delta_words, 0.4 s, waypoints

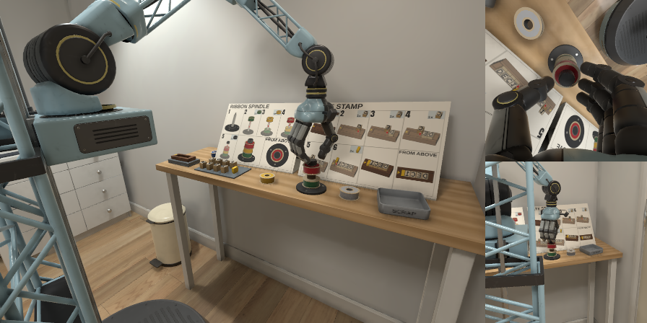R 214 223 733, -3 100 0, -98 -3 -17, 41, tips 0 -33 175, 30 31 178, 0 31 178, -30 31 178. Base. Camera 347, -2 31 95, 100 6 0

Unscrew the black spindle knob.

R down 12 near 1 tipaway 0 close 7t500505499i500496500m500496500r500496500 B500500500
